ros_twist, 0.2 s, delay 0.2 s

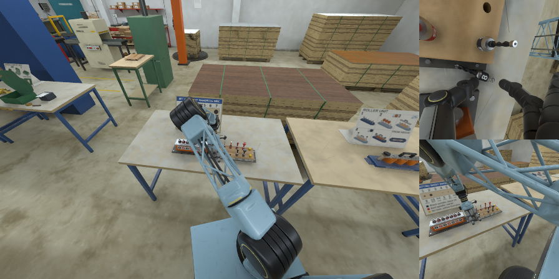R 693 16 39, -43 3 -90, -89 17 42, 40, tips 0 -33 175, 30 123 159, 0 30 178, -30 123 158. Camera 20 188 908, 69 -14 -71, -20 -98 0

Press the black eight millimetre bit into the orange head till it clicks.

twist: {linear: {x: -0.048, y: 0.004, z: -0.001}, angular: {x: 0.00, y: 0.00, z: 0.00}}
gripper: {position: 0.039}
thumb: {thumb_x: 0.000, thumb_y: 0.000, thumb_z: 0.000}
index: {index_x: 0.000, index_y: 0.000, index_z: 0.000}
middle: {middle_x: 0.000, middle_y: 0.000, middle_z: 0.000}
ring: {ring_x: 0.000, ring_y: 0.000, ring_z: 0.000}
